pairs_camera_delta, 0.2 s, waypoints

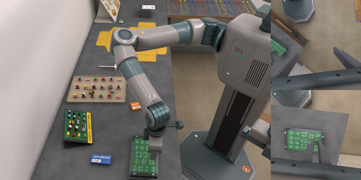R 75 269 980, 0 72 69, -9 69 -72, 15. L 347 233 677, 0 73 68, 73 47 -50, 128. Base. Camera 992, 1 -73 -68

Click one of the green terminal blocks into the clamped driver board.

R: position x=+3 y=+28 z=+12 rotation rx=-0.5 ry=-1.4 rz=-1.2 grip=-15 | L: position x=+0 y=+0 z=+0 | base forward=+0 left=+0 turn_left=+0.0
